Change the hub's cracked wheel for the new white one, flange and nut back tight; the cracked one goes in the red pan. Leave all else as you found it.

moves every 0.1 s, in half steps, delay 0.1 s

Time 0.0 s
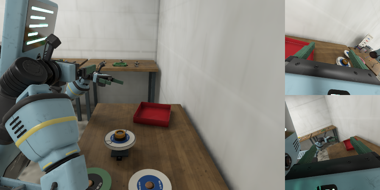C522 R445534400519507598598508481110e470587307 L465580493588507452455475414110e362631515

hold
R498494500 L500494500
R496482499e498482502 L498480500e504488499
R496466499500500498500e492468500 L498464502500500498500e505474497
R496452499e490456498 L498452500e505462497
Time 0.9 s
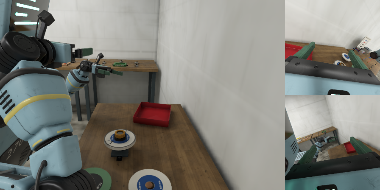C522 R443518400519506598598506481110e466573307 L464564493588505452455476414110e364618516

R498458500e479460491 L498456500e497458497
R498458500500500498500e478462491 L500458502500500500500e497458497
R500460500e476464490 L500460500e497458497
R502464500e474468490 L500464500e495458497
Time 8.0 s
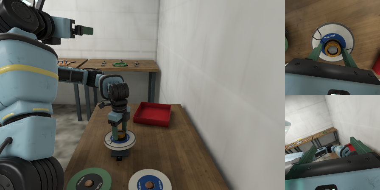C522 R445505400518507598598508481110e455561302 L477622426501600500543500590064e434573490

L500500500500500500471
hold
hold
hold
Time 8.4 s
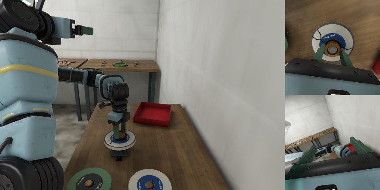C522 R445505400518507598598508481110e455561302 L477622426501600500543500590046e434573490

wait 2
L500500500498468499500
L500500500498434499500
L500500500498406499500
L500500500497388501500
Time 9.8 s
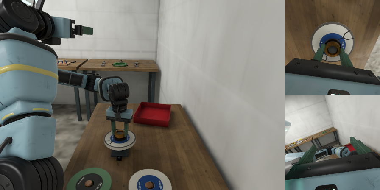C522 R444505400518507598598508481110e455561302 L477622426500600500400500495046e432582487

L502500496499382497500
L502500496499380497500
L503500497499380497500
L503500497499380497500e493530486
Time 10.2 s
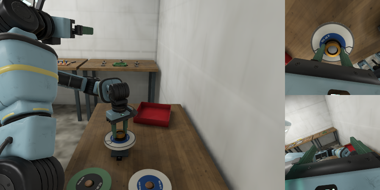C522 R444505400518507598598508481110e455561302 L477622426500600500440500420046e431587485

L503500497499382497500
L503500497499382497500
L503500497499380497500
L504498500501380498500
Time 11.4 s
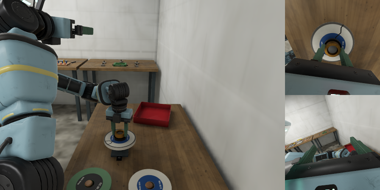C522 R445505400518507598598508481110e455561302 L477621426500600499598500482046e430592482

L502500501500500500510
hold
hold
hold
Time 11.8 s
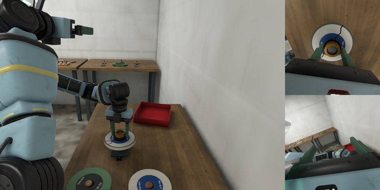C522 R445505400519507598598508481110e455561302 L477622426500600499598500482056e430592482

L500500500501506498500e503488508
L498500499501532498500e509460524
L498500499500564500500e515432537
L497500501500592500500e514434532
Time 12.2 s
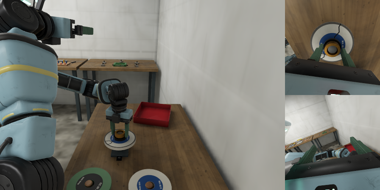C522 R444505400518507598598508481110e455561302 L477621426501600500591499459056e432584487

L497500501500608500500
L498500499500616500500
L501498498500618500500
L500500500500618500500
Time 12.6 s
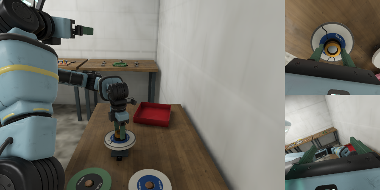C522 R445505400518507598598508481110e456561302 L476622426501600500531499405056e433578489

L500500500500620500500
L499500502500620500500
L500500500500618500500
L502500501501618498500
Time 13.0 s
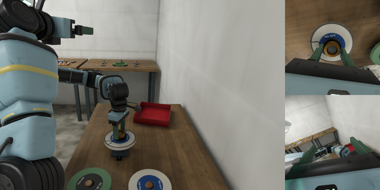C522 R445505400518507598598508481110e456561302 L476622426501600499446500416056e434574490

L500500500501620498500
L500498500500620500500
L500500500500618500500
L500500500500618500500
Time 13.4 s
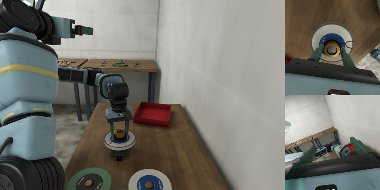C522 R445505400518507598598508481110e456561302 L477622426501600499401501487056e434571491

L500500500500620500500
L500500500500620500500
L500500500501618498500
L500500500501618498500
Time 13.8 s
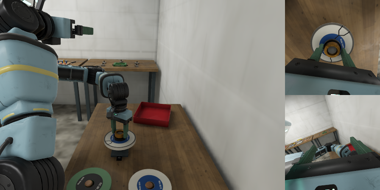C522 R445505400518507598598508481110e456561302 L477621426501600499427501568056e434569492

L500500500500620500500
L500500500500620500500
L500500500500616500500
L500500500500602500500
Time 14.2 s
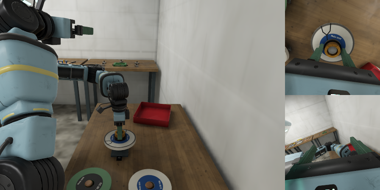C522 R445505400518507598598508481110e456561302 L477621426501600499506501600056e435567492

L500500500501580498479
L500500500501546498500
L501500498500518500500
hold
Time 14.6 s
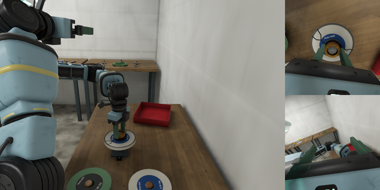C522 R445505400518507598598508481110e456561302 L477622426501600499543500590046e435566492

L499498497500494500500e501492498
L499498497500466500500
L499498497500436500500
L501498498500408500500
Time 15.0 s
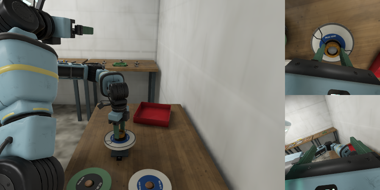C522 R445505400518507598598508481110e455561302 L477622426501600500522500598046e435565492

L501498498499390502500
L501498498499382502500
L501498498500380500500
L500498500500380500500
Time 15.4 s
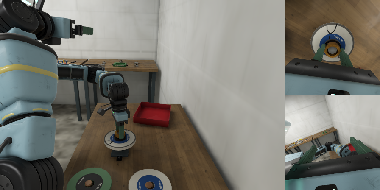C522 R445505400519507598598508481110e455561302 L477621426501600500441501581046e435568491

L500498500498380499500
L500498500498380499500
L500498500498382499500
L498498499498382499500
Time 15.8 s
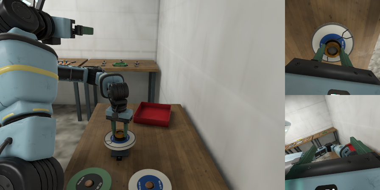C522 R445505400519507598598508481110e455561302 L477621426501600500400501507046e434570491

L497498501498380499500
L497498501498380499500
L497498501500382500500
L497498501499382502500
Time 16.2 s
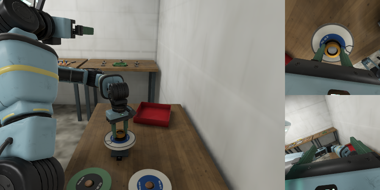C522 R445505400518507598598508481110e455561302 L477621426501600500431501427046e434574490

L496498500499380502500
L496500500497380501500e498510499
L496500498497382501500
L496500498497382501500
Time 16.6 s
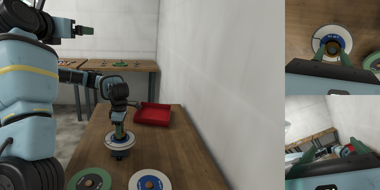C522 R445505400518507598598508481110e455561302 L477621426501600500512500401046e433576490

L496500498497380501500
L496500498498380499500
L497500497498384499500
L497500497498400499500e498496504
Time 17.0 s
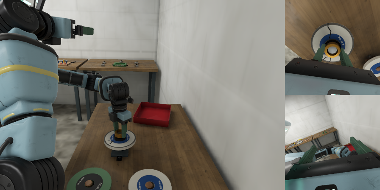C522 R445505400518507598598508481110e455561302 L477621426500600501584500446046e433580488

L497500497498420499500
L497500497498452499500
hold
hold
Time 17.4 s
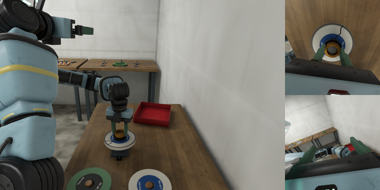C522 R445505400518507598598508481110e455561302 L477621426500600500598500482046e433579489

hold
L497500497498502499510
hold
hold
hold
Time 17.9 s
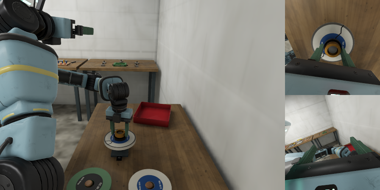C522 R445505400519507598598508481110e455561302 L476621426500600500598500482056e433579489

L502500501498516499500
L503500503500546500500
L501500503501578498500
L500500500501602498500
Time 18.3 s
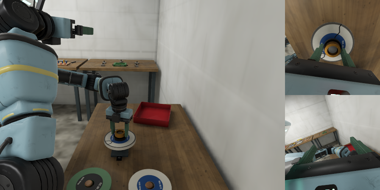C522 R445505400518507598598508481110e455561302 L477621426501600500592499460056e433578489

L500500500500616500500
L500498500500620500500
L500500500500618500500
L500500500500618500500
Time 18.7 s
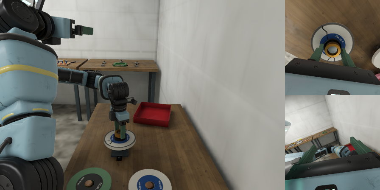C522 R445505400518507598598508481110e455561302 L477621426501600499531499405056e433574490

L499500502501620498500
L500500500501620498500
L500500500500618500500
L500500500500618500500
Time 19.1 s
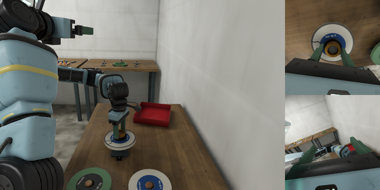C522 R445505400518507598598508481110e455561302 L477621426501600499446500416056e434571491

L500500500500620500500
L500498500500620500500
L500500500500618500500e504482502
L500500500501618498500
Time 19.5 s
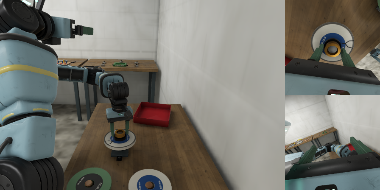C522 R445505400518507598598508481110e455561302 L477621426500600499401500488056e434568492

L500500500501620498500
L500500500500620500500
L500500500500618500500
L500500500500618500500
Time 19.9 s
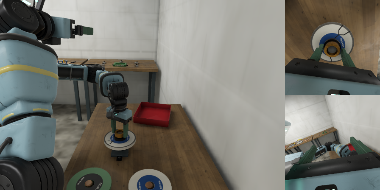C522 R445505400518507598598508481110e455561302 L477621426501600499427501569056e435566492

L500500500500620500500
L500500500501620498500
L500500500501610498500
L500500500500592500500
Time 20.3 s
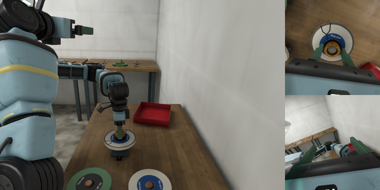C522 R445505400518507598598508481110e455561302 L477621426501600499506501600056e435564492

L500500500502564501479
L500500500500530500500
L500500500500508500500
hold
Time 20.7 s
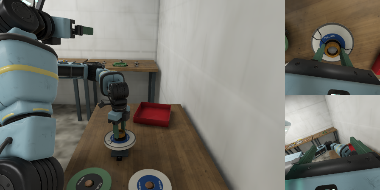C522 R445505400518507598598508481110e455561302 L477621426501600500543500590046e435564492

L500500500500482500500
L500500500500452500500
L502500501500422500500
L502500501500398500500e500502500
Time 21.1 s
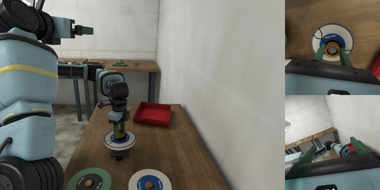C522 R445505400518507598598508481110e455561302 L477621426501600500521500598046e435565492

L502500501500384500500
L501500503500380500500
L501500503498380499500
L501500503498382499500
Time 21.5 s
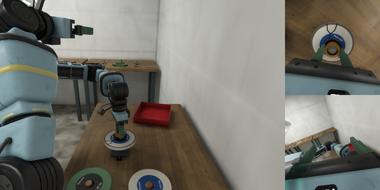C522 R445505400519507598598508481110e455561302 L477621426501600500441501581046e435566492

L501500503498382499500
L501500503498380499500
L501500503498380499500
L501500503498380499500
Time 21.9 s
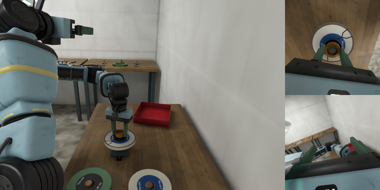C522 R445505400519507598598508481110e455561302 L477621426501600500400501507046e435569491

L499500502498380499500e497506503
L498500504500380500500
L498500504500382500500
L498500504500382500500
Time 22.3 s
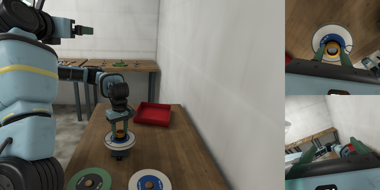C522 R445505400518507598598508481110e455561302 L477621426501600500432500427046e434570491

L499500502500380500500
L499500502500380500500
L497500501500380500500
L497500501498380499500
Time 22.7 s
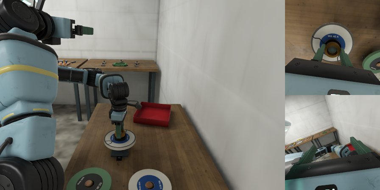C522 R445505400518507598598508481110e455561302 L477621426501600500512500401046e434574490

L497500501498382499500
L497500501498382499500
L498500499498390499500
L498500499498406499500
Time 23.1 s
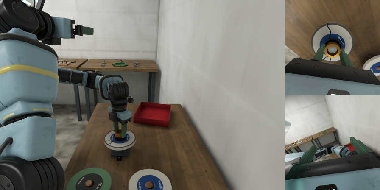C522 R445505400518507598598508481110e455561302 L477621426501600500584500446046e433577489

L500500500498436499500
L500500500498470499500
hold
hold
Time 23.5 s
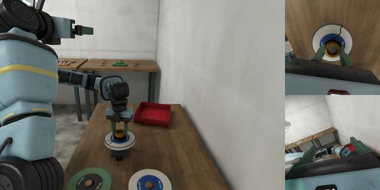C522 R445505400518507598598508481110e455561302 L477621426500600500598500482046e433579489

L500500500498500499510
hold
hold
hold
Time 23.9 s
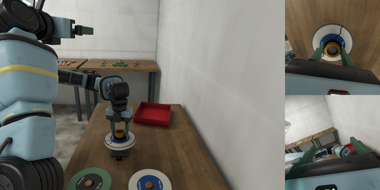C522 R445505400518507598598508481110e455561302 L477621426501600500598499482056e433579489

L500500500500506500500
L500500500500532500500
L500500500500562500500
L500500500500592500500
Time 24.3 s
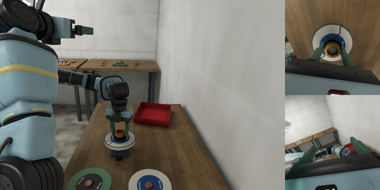C522 R445505400518507598598508481110e455561302 L477621426501600500594499466056e433578489

L500500500500610500500
L500498500501618498500
L500500500501618498500
L500500500500618500500
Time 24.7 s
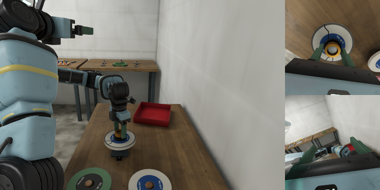C522 R445505400518507598598508481110e455561302 L477621426501600500541499409056e433575490

L500500500500620500500
L500500500500620500500e504478506
L500500500500618500500
L500500500500618500500
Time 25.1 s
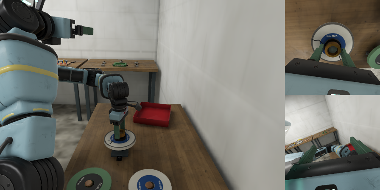C522 R445505400518507598598508481110e456561302 L477621426501600500456500410056e434571491

L500500500500620500500
L500500500501620498500
L500500500501618498500
L500500500500618500500
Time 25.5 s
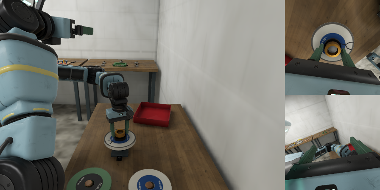C522 R445505400518507598598508481110e456561302 L477621426501600500403501477056e435568492

L500500500500620500500
L500500500500620500500
L500500500500620500500
L500500500500618500500
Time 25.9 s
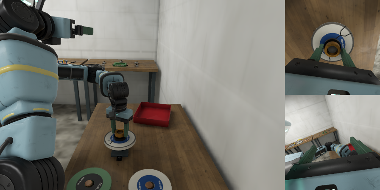C522 R445505400518507598598508481110e456561302 L477621426501600499420501561056e435566492

L500500500500616500500
L500500500501602498500
L500498500501582498479
L500500500500548500500
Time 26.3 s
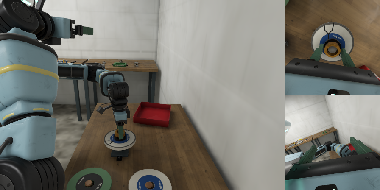C522 R445505400518507598598508481110e456561302 L477621426501600499487501599054e435565492

L499500502
hold
L499500502502494501500
L499500502500470500500
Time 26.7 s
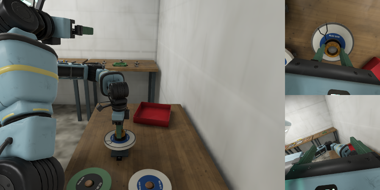C522 R445505400518507598598508481110e456561302 L477621426501600499501501600046e435565492

L499500502500440500500
L499500502499414502500e501500498
L499500502499398502500
L499500502499390502500
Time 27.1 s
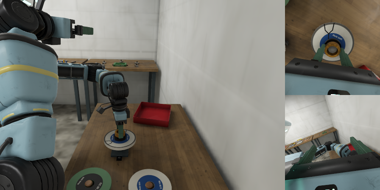C522 R445505400518507598598508481110e455561302 L477621426501600499455501589046e435565492

L499500502499388502500
L499500502499388502500
L499500502500388500500
L499500502499388502500
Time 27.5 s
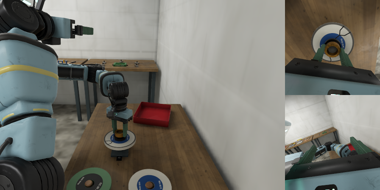C522 R445505400518507598598508481110e455561302 L477621426501600499404501528046e435567492

L499500502499388502500
L499500502499388502500
L499500502499388502500
L499500502499388502500
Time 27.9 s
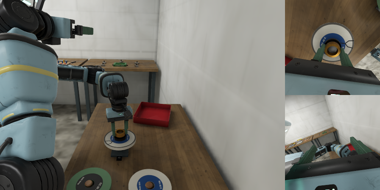C522 R445505400518507598598508481110e455561302 L477621426501600500414501449046e434570491

L499500502499388502500
L499498502497388501500
L499498502497388501500
L499496502497388501500
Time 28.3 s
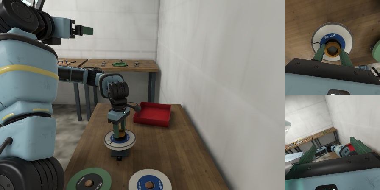C522 R445505400519507598598508481110e455561302 L477621426501600500478501402046e434573491

L499496502497386501500e498506499
L499494502497386501500
L499494502498388499500
L499492502498388499500
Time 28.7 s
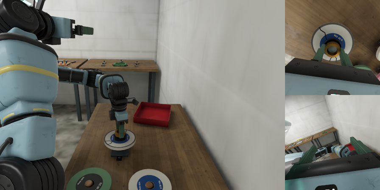C522 R445505400518507598598508481110e455561302 L477621426500600500557500418046e434575490

L499492502498390499500
L499490502498404499500
L500496500498424499500
L501500498500456500500
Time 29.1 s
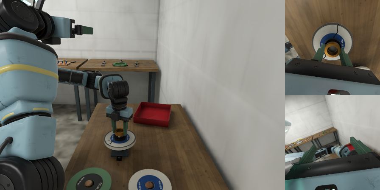C522 R444505400518507598598508481110e455561302 L477619426501600499598499478046e433577490

hold
hold
hold
L500484500
